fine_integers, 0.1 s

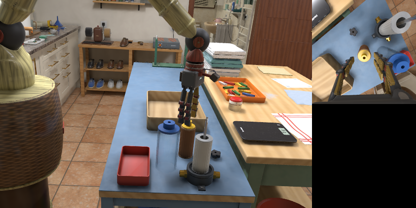R 656 -211 168, 0 0 -100, -74 -67 0, 69. Base. Camera 241 -1096 597, 28 88 -37, 96 -28 5
65624,-21092,16848,28678,-12797,-5,6851,0,0,0

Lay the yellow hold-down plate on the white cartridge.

65546,-21088,15656,28679,-12799,29,4434,-1,-1,0
